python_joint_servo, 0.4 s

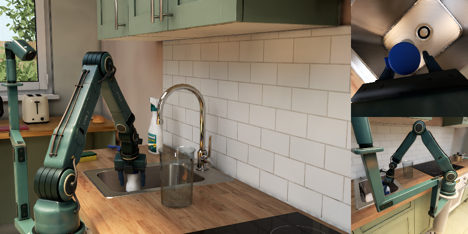R joints -36 32 114 -7 10 -13, 391 321 912, 25 32 -91, 78 -63 -1, 68. Camera -323 -1019 1379, 55 82 -14, 83 -56 0
arm.servo_j([-0.623, 0.565, 1.987, -0.118, 0.181, -0.225])
arm.gripper.move(0.068)

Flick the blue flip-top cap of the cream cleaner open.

arm.servo_j([-0.625, 0.565, 1.991, -0.116, 0.177, -0.225])
arm.gripper.move(0.110)
